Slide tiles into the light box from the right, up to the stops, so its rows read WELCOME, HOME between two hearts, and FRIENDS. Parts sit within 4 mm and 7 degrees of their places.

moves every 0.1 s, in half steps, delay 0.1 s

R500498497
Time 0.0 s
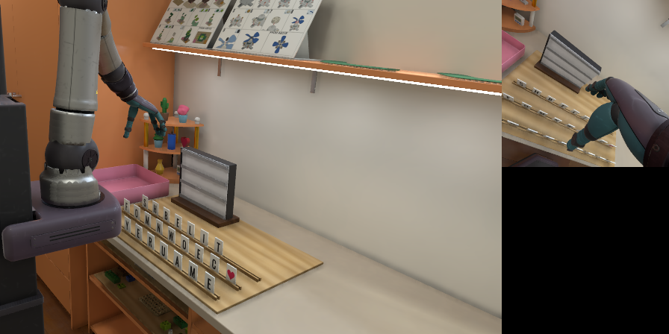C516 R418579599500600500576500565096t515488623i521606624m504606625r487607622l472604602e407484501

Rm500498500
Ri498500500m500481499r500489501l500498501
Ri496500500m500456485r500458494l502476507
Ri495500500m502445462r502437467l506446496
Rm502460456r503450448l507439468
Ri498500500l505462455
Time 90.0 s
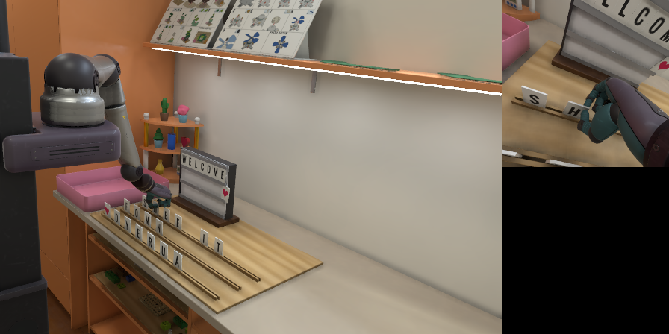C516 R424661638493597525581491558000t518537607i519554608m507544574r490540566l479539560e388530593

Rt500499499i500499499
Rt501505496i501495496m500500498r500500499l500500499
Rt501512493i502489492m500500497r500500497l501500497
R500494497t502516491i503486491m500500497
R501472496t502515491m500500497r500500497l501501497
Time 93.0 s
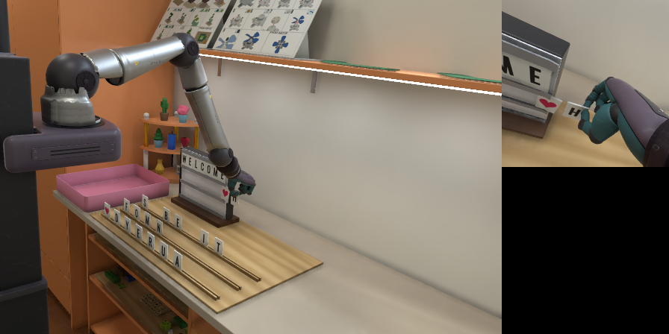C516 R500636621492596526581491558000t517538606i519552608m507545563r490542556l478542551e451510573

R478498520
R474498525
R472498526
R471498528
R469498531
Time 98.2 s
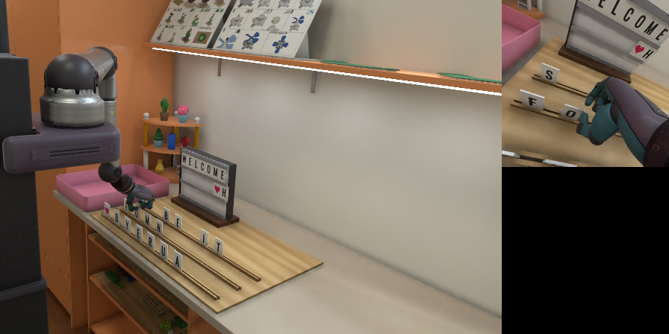C516 R410660624494597525581490557006t517532607i518563608m506544574r490540566l479540559e385527593

hold
R500498497500500500500t500504500i501494500
hold
Rt500504500i500494500
Ri500494500
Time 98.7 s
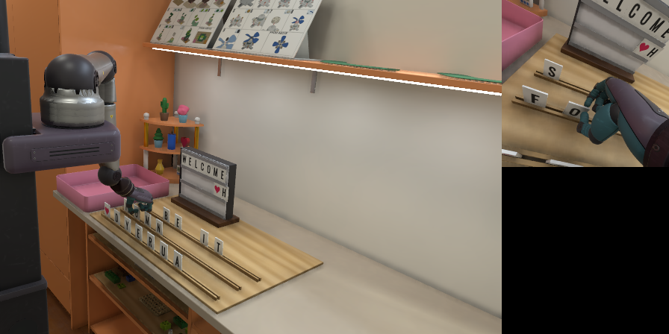C516 R410662625494597525581490558000t517535607i519558608m506544574r490540566l479540559e385528593

Ri501494500
Rt500501500i501495499
R500494497t500502500
R500470497t501502498i501496497
R503440497t502508494i502491494m500500497r500500498l500500498
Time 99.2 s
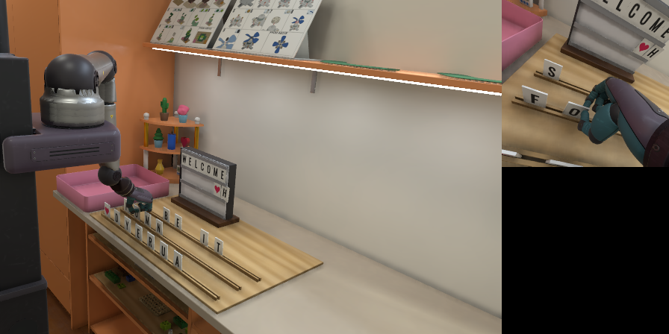C516 R410661625494597524581490558000t517537607i519552609m506544574r490540566l479540559e385527593

R515406494t502513491i503486490r500500497
R535392490t502514491m500500497l500500497e520394488
R571406484t502516491i503485490m500500497r500500497e546412489
R603436477m500500497r500500497l501501498
R628466472m500500497r500500497l501501498
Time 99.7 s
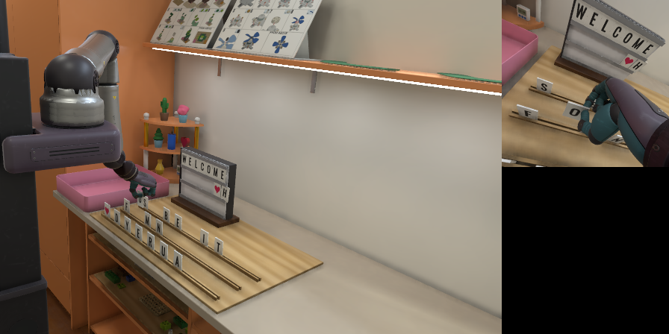C516 R417643623494597525581490558000t518537606i519551608m506544570r490540562l479540556e392508591

R637482472t502516490m500500497r500500497l500501498
R640488471
R638490470m500500497r500501497l500500498
R636490469
R639490468m500500497l500501498e611496471
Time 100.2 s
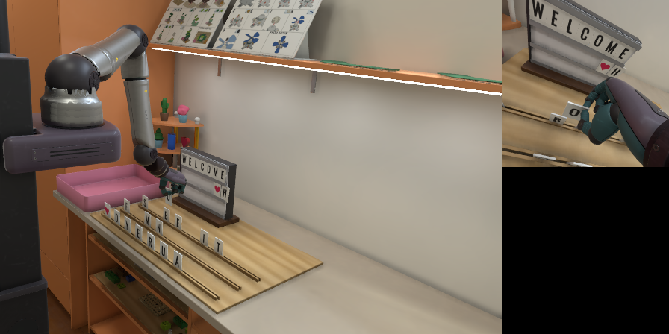C516 R446639618494597524581490558000t518537606i520551608m506544565r491541558l479541553e417506588

R638488470m500501498r499501499e609498464
R638488470e607498457
R638490473e604500452
R639490478r500501499e601502446
R635490502e588508449
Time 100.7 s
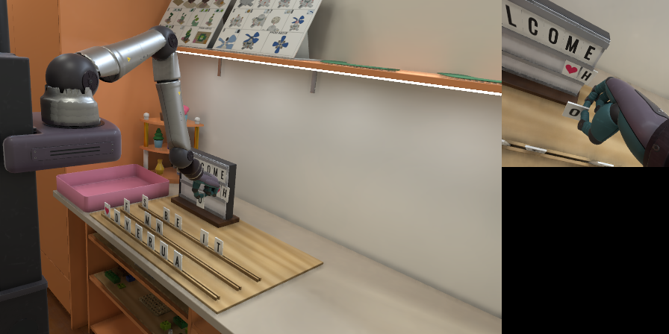C516 R476637612494597524581490558000t518537606i520551608m506545563r490542557l478542551e440506579

R628492525e576516454
R604494544e554520467
R578494547e535522480
R543494533e519516490
R518496515e508510496
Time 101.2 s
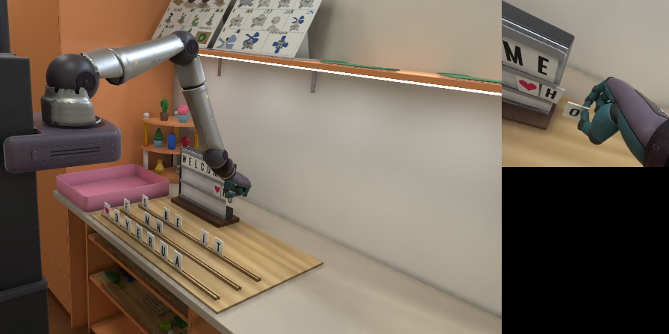C516 R499636619494597524581491558000t518537606i520551608m506545563r490542556l478542551e452509572

Re504504498
hold
hold
R496500502506498502500
R491500508509498505500
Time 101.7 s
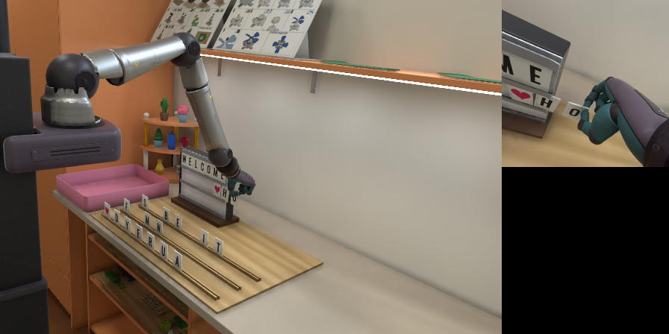C516 R501636620494597524581490558000t518537606i520551608m506545563r490542556l478542551e452509572

R484500516
R478498520
R474498525
R471498525e470506527
R471498528
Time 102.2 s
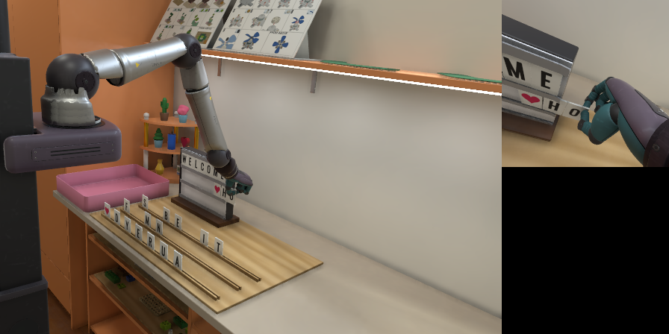C516 R497636625492596528580490559000t518537606i520551608m506545563r490542556l478542551e451510573

R470498529
R471498528
R476498522
R486498514
R493498505
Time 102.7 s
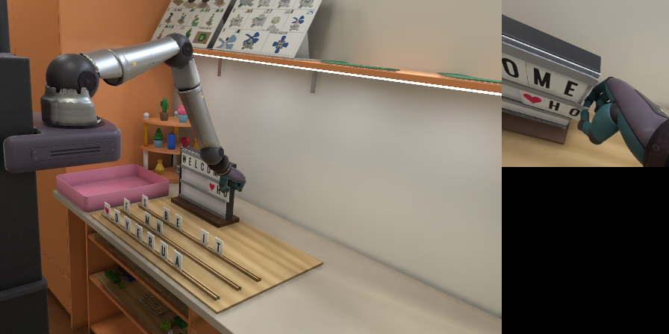C516 R491636631491596528581490558000t518537606i520551608m506545563r490542556l478542551e445510578

hold
hold
Rt501509495i501492495
Rt500499500i500499500
Rt500497500i500502500
